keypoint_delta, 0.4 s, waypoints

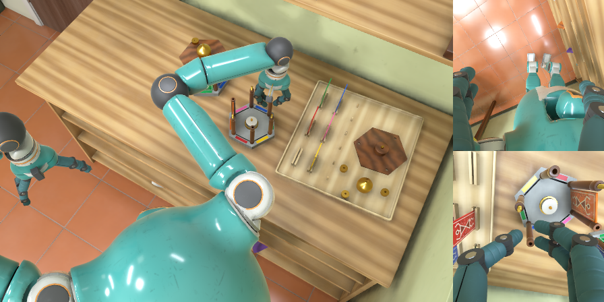R 100 1088 717, -3 100 1, -98 -3 21, 14, tips 0 -16 145, 12 15 147, -12 15 147. L -421 881 371, 0 100 0, 88 0 47, 126, tips 0 75 145, 12 -74 147, -12 -74 147. Base. Camera 1257, -3 89 45, 100 3 0

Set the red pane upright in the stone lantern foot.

R639530493511498486508501505t500500500i500500500m500500500 L500499500500501500500501500
